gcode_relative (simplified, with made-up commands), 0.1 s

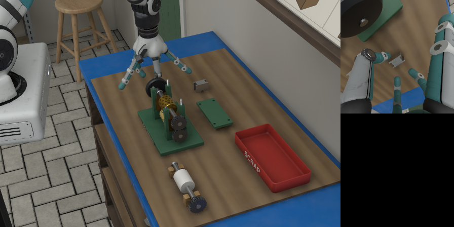R 438 422 72, 0 -1 -100, -22 98 -1, 60, tips 0 -39 147, 112 -36 130, 22 31 147, -22 31 147, -110 -35 132. Base. Camera 362 -1067 986, 7 81 -58, 99 -12 -6

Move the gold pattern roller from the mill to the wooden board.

G91 G1 X1.0 Y-6.3 Z18.1 A-0.1 B0.0 C-2.7 S74.2
